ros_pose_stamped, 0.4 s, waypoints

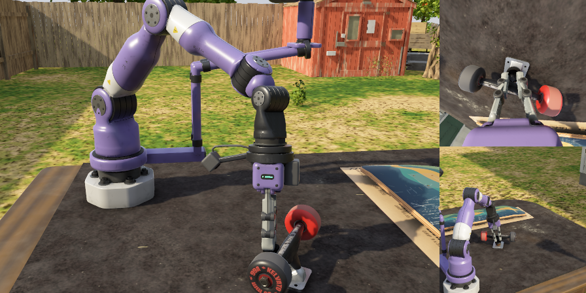R 318 254 58, 21 -2 -98, -92 35 -20, 14. Camera 833 111 371, -94 12 -30, 13 99 0
pose: {position: {x: 0.3176, y: 0.2545, z: 0.0577}, orientation: {x: -0.568, y: 0.817, z: -0.069, w: 0.079}}
gripper: {position: 0.0140}

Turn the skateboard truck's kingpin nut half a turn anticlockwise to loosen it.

pose: {position: {x: 0.3166, y: 0.2545, z: 0.0546}, orientation: {x: -0.570, y: 0.815, z: -0.070, w: 0.077}}
gripper: {position: 0.0290}
